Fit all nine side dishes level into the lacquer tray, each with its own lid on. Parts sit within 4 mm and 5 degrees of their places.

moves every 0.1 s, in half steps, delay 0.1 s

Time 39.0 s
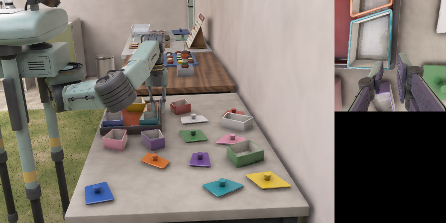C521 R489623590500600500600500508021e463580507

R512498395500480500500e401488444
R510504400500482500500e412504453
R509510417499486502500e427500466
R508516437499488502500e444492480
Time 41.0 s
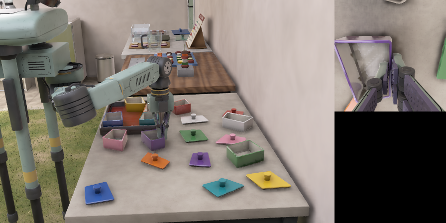C521 R492638563500600500597500525004e437584492

hold
hold
R500486500
R500470503
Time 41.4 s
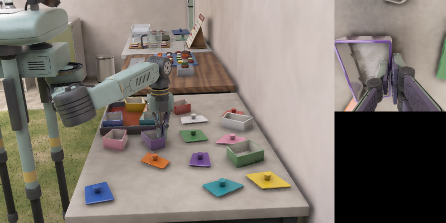C521 R492638563500600500597500525003e437584492

R498446512
R498430527500502500500
R496426551500504500500
R496434577500506500500
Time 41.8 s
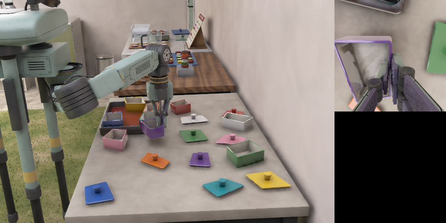C521 R492626566500600500597500524003e438579494

R494450601500508500500
R493466619502510501500
R492482623502510501500e595474574
R492490626502510501500e601490581
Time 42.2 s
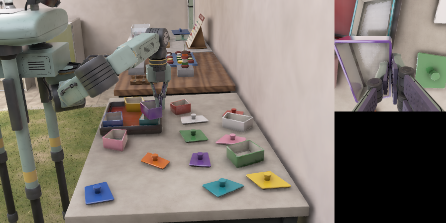C521 R491616588500600500598500518003e451567504

R492498626500508500500e605506590
R490500624500508500500e593502598
R492500626501510498500e588510604
R493502624503510500500e571502608
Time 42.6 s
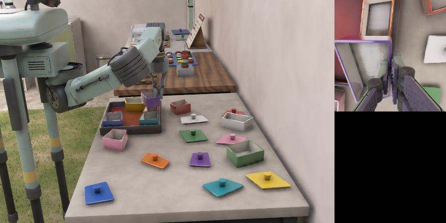C521 R489616614500600499599500512003e472566523

R493504621503510500500e567514613
R491506617501510498500e557516613
R494510601501508498500
R495514581500506500500
